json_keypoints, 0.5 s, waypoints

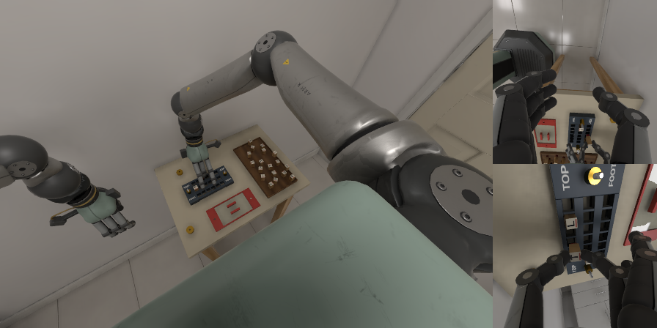R 548 -81 867, -21 15 -97, -98 -2 21, 10, tips 0 -14 144, 23 80 145, 0 14 146, -23 77 145. L 472 200 948, 0 0 -100, 100 0 0, 52, tips 0 35 145, 23 -34 147, 0 -34 147, -23 -34 147. Base. Head -31 56. Camera 117 -36 1505, 48 -29 -83, -52 -85 0
{"right": {"points": [572.9, -99.1, 982.8, 562.6, -81.1, 863.7, 532.9, -81.7, 870.0], "thumb": [0.0, -14.2, 144.4], "index": [23.0, 79.9, 144.6], "middle": [0.0, 13.8, 146.2], "ring": [-23.0, 77.4, 144.8]}, "left": {"points": [472.1, 200.4, 1068.4, 507.6, 200.2, 948.3, 435.8, 200.5, 948.5], "thumb": [0.0, 35.4, 145.0], "index": [23.0, -34.1, 146.5], "middle": [0.0, -34.1, 146.5], "ring": [-23.0, -34.1, 146.5]}, "base": [0.0, 0.0, 0.000], "head": [-0.548, 0.972]}

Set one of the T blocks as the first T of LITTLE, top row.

{"right": {"points": [575.4, -98.3, 971.4, 558.0, -80.9, 853.5, 538.5, -81.2, 858.0], "thumb": [0.0, -2.1, 139.1], "index": [23.0, 79.5, 144.8], "middle": [0.0, -4.8, 137.5], "ring": [-23.0, 77.5, 144.7]}, "left": {"points": [472.0, 199.6, 1068.4, 507.2, 199.6, 948.3, 435.8, 199.9, 948.6], "thumb": [0.0, 34.7, 145.2], "index": [23.0, -33.4, 146.9], "middle": [0.0, -33.4, 146.9], "ring": [-23.0, -33.4, 146.9]}, "base": [0.1, -0.7, 0.000]}
